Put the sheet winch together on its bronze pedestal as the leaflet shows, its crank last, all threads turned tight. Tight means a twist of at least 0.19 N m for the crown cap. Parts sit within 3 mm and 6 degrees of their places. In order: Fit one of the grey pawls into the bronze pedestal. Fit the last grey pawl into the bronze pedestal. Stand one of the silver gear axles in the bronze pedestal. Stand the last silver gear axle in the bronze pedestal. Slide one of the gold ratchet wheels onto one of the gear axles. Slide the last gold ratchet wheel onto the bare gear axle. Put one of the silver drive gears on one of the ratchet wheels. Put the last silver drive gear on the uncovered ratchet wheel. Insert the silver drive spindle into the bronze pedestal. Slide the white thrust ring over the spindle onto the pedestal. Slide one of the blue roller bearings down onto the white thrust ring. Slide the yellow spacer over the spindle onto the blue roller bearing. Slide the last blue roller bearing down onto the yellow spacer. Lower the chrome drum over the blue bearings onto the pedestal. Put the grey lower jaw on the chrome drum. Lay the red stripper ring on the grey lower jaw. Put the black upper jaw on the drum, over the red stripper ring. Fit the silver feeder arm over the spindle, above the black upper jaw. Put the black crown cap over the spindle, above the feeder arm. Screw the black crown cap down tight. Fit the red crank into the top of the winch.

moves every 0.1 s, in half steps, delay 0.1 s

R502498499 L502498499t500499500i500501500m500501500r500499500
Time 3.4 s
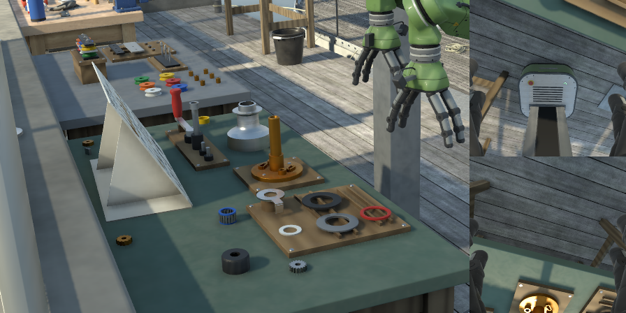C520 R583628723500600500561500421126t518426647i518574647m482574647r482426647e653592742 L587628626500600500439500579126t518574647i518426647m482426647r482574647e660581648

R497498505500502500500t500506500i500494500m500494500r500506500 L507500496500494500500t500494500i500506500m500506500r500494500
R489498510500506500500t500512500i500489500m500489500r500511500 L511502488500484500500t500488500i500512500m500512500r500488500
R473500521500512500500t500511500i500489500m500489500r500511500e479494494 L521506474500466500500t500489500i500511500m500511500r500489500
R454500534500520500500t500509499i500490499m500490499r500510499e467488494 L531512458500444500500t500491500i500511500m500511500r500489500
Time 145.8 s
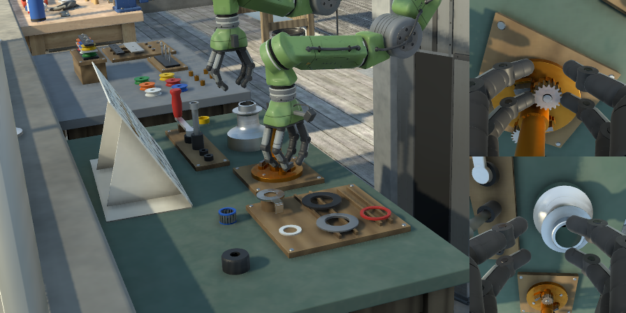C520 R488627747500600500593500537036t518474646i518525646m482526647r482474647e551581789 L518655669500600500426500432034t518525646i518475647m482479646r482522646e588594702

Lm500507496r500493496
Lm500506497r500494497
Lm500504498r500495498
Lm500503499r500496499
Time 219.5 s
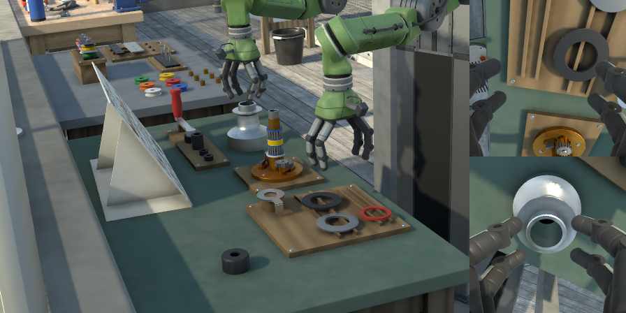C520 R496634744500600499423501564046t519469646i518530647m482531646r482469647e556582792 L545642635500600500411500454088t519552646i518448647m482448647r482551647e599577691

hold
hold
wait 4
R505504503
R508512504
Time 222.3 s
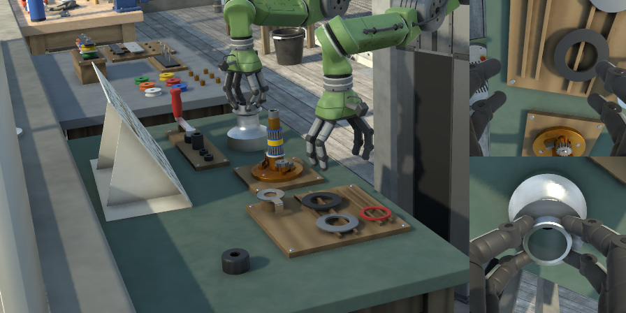C520 R497642745500600500423500564024t520481645i518520646m482522646r482478646e557585792 L545643635500600500411500454088t519552646i518448647m482448647r482551647e599577691

Rt498526488i500462479m500461479r500540479
Rt498521490i500468484m500467484r500534484
R501496502t498521491i500469485m500468485
R501494502r500533485
Rr501534484
Rt498523490i501467483m501465483r501536483
Rt498526487i501463479m501462479r501539479
Rt498529485i501460476m501458476r501543475
R501492502t498530484i501458475m501457474r501544474
R503488501i501459475m501457475r501544474
R499480498t498529485i501459476m501458476r501543475
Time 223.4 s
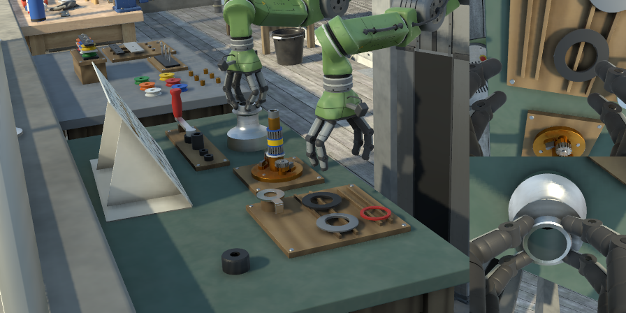C520 R496642745500600500424500564024t520481645i518520646m482521646r482478646e557585792 L545643635500600500411500454088t519552646i518448647m482448647r482551647e599577691

R496470493
R490460482
R484444470500498500500t498528485i501460476m501459476r501542476
R474436454
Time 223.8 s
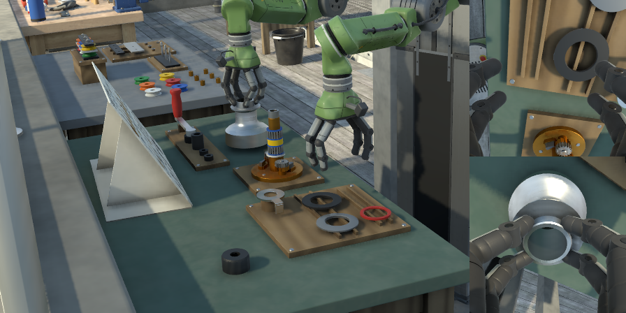C520 R495637742500600500423500564024t520481645i518520646m482521646r482478646e554582789 L545642635500600500411500454088t519552646i518448647m482448647r482551647e599577691

R466436442500496500500
R464442434500496500500i501459476m501458476r501543475
R465440431499496503500t498529485i501459475m501457475r501543475
R471438430499496503500i501458475m501457475r501543474
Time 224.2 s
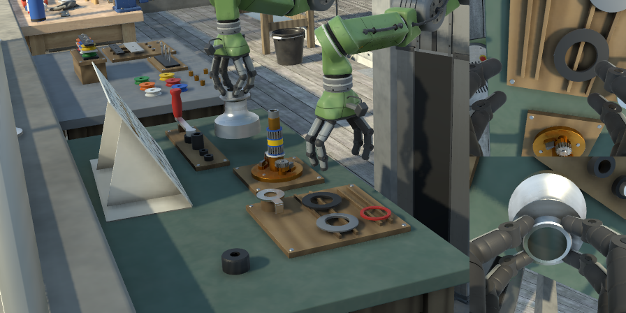C520 R487626730501600501422500562024t520481645i518520646m482521646r482478646e544574778 L545643635500600500411500454088t519552646i518448647m482448647r482551647e599577691

R478438432498494501500i501459475m501458475r501543474
R485436435498494501500i501459475m501458475r501543475
R492436437i501459475m501458475r501543475
R501438439498496501500i502459476m501458475r501543475
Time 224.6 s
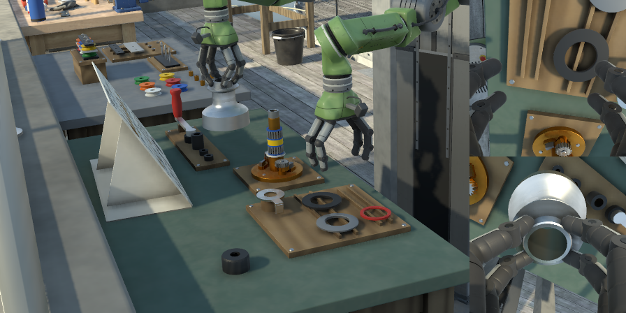C520 R482615715500600501419500559024t520481645i518520646m482521646r482478646e536565767 L545643635500600500411500454088t519552646i518448647m482448647r482551647e599577691

R510438440498496501500t498528485i502459476m502458475r502543475
R519438443498494501500i502459475m502458475r502543475
R529438446i502459475m502458475r502543475
R540442449500496500500i502459476m502458475r502543475
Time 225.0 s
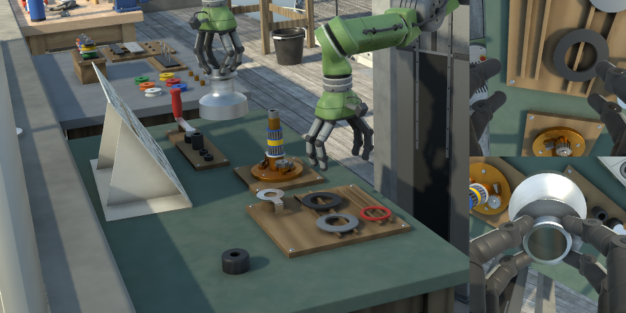C520 R484604702501600500418500557024t520481645i518520646m482521646r482478646e534557759 L545643635500600500411500454088t519552646i518448647m482448647r482551647e599577691

R547446451499496503500t498529485i502459475m502458475r502543474
R557456454498494501500i502459475m502457475r502543474
R562466457498494501500i502459475m502457475r502543474
R566474457i502459475m502458475r502543475
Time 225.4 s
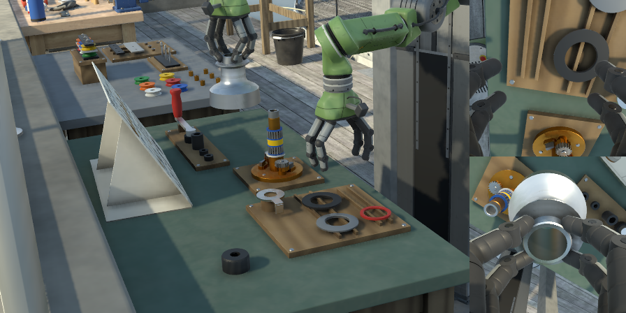C520 R494596691500600500416500554024t520481645i518520646m482521646r482478646e538551753 L545643635500600500411500454088t519552646i518448647m482448647r482551647e599577691

R567484461500496500500i502459475m502458475r502543475
R565490466499496498500i502459476m502458475r502543475
R556496473499496498500i502459476m502458475r502543475
R542502482t497528485i502459476m502458475r502543475
